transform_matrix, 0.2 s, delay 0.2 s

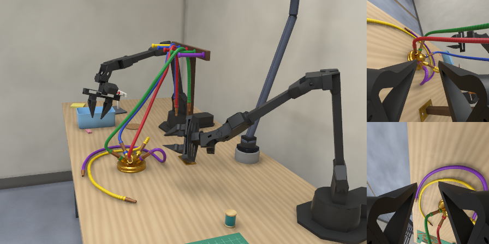R 523 -342 152, 27 16 -95, -96 -3 -28, 35. L 395 44 158, 49 -82 -30, -37 -51 77, 35. Camera 893 1010 570, -48 -83 -30, -87 49 4
right matrix: 0.071 -0.960 0.271 0.523 -0.986 -0.027 0.162 -0.342 -0.148 -0.279 -0.949 0.152; gripper: 0.035
left matrix: 0.788 -0.374 0.489 0.395 0.265 -0.511 -0.817 0.044 0.556 0.773 -0.304 0.158; gripper: 0.035

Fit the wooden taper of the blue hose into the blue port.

right matrix: 0.069 -0.951 0.303 0.517 -0.988 -0.023 0.151 -0.360 -0.137 -0.309 -0.941 0.153
left matrix: 0.787 -0.376 0.488 0.395 0.264 -0.510 -0.819 0.044 0.557 0.773 -0.302 0.158
